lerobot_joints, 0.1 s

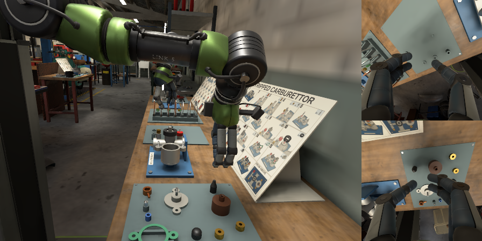R joints 6 10 75 40 -91 82, 521 -197 111, 0 0 -100, 1 -100 0, 21, tips 0 -18 143, 12 20 145, -12 20 145. L joints 5 -9 104 21 -113 51, 397 234 146, 15 17 -97, -62 -75 -23, 40, tips 0 29 146, 12 -28 146, -12 -28 146. Torso joints 826. Base. Camera 388 -641 331, 8 96 -28, 100 -7 6
{"right_j1.pos": 6.0, "right_j2.pos": 10.3, "right_j3.pos": 75.2, "right_j4.pos": 39.6, "right_j5.pos": -90.8, "right_j6.pos": 82.1, "right_grip.pos": 17, "right_thumb_x.pos": 0.0, "right_thumb_y.pos": -18.2, "right_thumb_z.pos": 143.5, "right_index_x.pos": 11.5, "right_index_y.pos": 19.7, "right_index_z.pos": 145.2, "right_middle_x.pos": -11.5, "right_middle_y.pos": 19.7, "right_middle_z.pos": 145.2, "left_j1.pos": 4.7, "left_j2.pos": -8.5, "left_j3.pos": 104.0, "left_j4.pos": 20.8, "left_j5.pos": -113.1, "left_j6.pos": 51.1, "left_grip.pos": 31, "left_thumb_x.pos": 0.0, "left_thumb_y.pos": 29.1, "left_thumb_z.pos": 145.7, "left_index_x.pos": 11.5, "left_index_y.pos": -27.6, "left_index_z.pos": 146.5, "left_middle_x.pos": -11.5, "left_middle_y.pos": -27.7, "left_middle_z.pos": 146.5, "t1.pos": 825.6, "forward.pos": 0.0, "left.pos": 0.0, "turn_left.pos": 0.0}

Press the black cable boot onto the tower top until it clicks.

{"right_j1.pos": 4.3, "right_j2.pos": 12.0, "right_j3.pos": 71.3, "right_j4.pos": 39.8, "right_j5.pos": -88.0, "right_j6.pos": 81.9, "right_grip.pos": 8, "right_thumb_x.pos": 0.0, "right_thumb_y.pos": -10.0, "right_thumb_z.pos": 140.8, "right_index_x.pos": 11.5, "right_index_y.pos": 12.7, "right_index_z.pos": 143.5, "right_middle_x.pos": -11.5, "right_middle_y.pos": 12.7, "right_middle_z.pos": 143.5, "left_j1.pos": 5.1, "left_j2.pos": -8.5, "left_j3.pos": 103.8, "left_j4.pos": 20.2, "left_j5.pos": -113.1, "left_j6.pos": 50.6, "left_grip.pos": 32, "left_thumb_x.pos": 0.0, "left_thumb_y.pos": 29.5, "left_thumb_z.pos": 145.8, "left_index_x.pos": 11.5, "left_index_y.pos": -27.3, "left_index_z.pos": 146.3, "left_middle_x.pos": -11.5, "left_middle_y.pos": -28.2, "left_middle_z.pos": 146.5, "t1.pos": 825.6, "forward.pos": 0.0, "left.pos": -0.1, "turn_left.pos": 0.0}
